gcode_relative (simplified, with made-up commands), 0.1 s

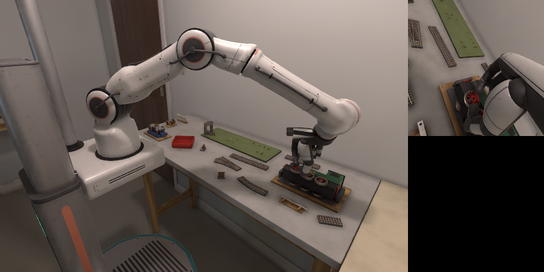R 490 -503 926, 0 2 -100, 79 61 1, 16, tips 24 39 155, 25 90 157, 9 64 89, -14 62 80, -31 60 73. Camera -232 -722 1376, 65 63 -42, 69 -72 -2

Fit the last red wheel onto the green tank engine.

G91 G1 X-0.4 Y-0.6 Z-0.8 A0.0 B0.0 C0.0 S0.8
